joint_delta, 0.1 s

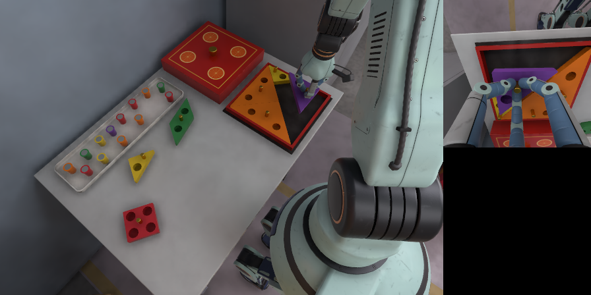R joints 57 32 119 14 26 -127, 212 -363 865, 0 0 -100, 54 84 0, 6, tips 0 -11 145, 10 6 145, -10 5 145. Torso joints 285. Base. Camera 84 231 1514, 30 -37 -88, -79 -61 -1

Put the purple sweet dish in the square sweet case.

R539531483505488436494t500510495i485492490m514493491 B500500500
